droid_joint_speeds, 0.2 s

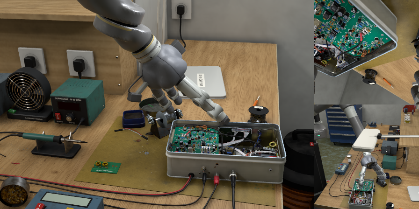R joints -47 58 -23 90 -43 17 -21, 729 268 109, 57 -15 -81, 3 99 -16, 152, tips 0 -93 176, 30 91 178, 0 90 178, -30 90 178. Torso joints 836. Camera 234 -411 533, 45 78 -45, 86 -51 -3

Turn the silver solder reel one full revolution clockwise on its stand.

[-0.03, -0.01, 0.07, -0.11, 0.00, 0.18, -0.08, 0.00, 0.000, 0.000, 0.000, 0.000, 0.000, 0.000, 0.000, 0.000, 0.000, 0.000, 0.000, 0.000, 0.000]
